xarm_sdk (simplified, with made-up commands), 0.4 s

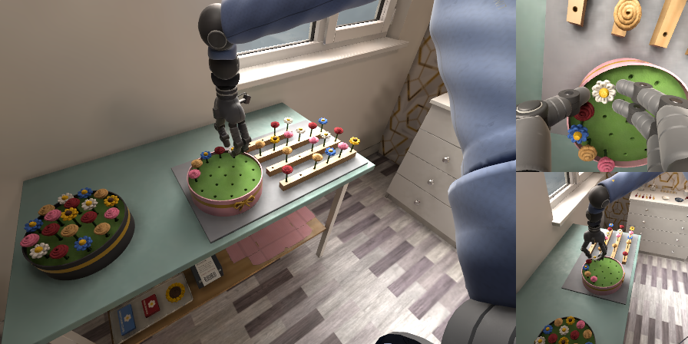R 780 -137 115, 0 0 -100, -91 -42 0, 33, tips 0 -28 176, 15 28 177, -15 26 177. Base. Camera 137 -29 595, 70 -22 -68, -30 -96 0
arm.set_servo_cartesian([780.1, -137.3, 115.0, -179.8, 0.0, -65.5])
arm.set_gripper_position(182)
arm.move_thumb(0.0, -28.0, 176.1)
arm.move_index(15.2, 28.2, 177.3)
arm.move_middle(-15.2, 26.1, 177.4)
base.move(0.0, 0.0, 0.0)

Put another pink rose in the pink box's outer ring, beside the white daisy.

arm.set_servo_cartesian([792.1, -191.2, 150.2, -179.8, 0.1, -71.9])
arm.set_gripper_position(284)
arm.move_thumb(0.0, -36.9, 176.0)
arm.move_index(15.2, 36.2, 177.3)
arm.move_middle(-15.2, 36.1, 177.5)
base.move(0.0, -0.1, 0.0)
